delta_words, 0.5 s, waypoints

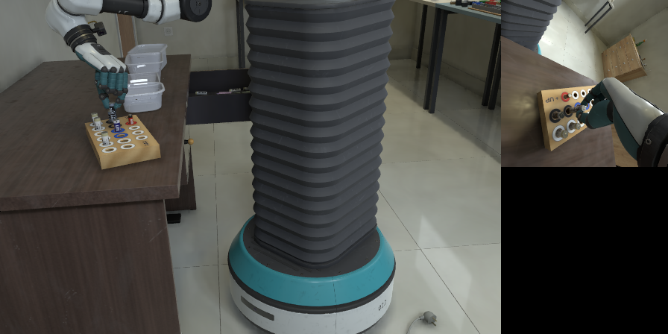R -332 322 1056, -6 98 -19, 94 0 -34, 3, tips 17 34 124, 16 60 125, 7 44 65, -10 42 58, -21 40 53. Base. Camera 1141, -1 42 91, 100 3 0

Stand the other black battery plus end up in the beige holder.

R right 1 down 1 away 1 close 3t500504499i501496499m500500501r500500500l500500500 B500500500
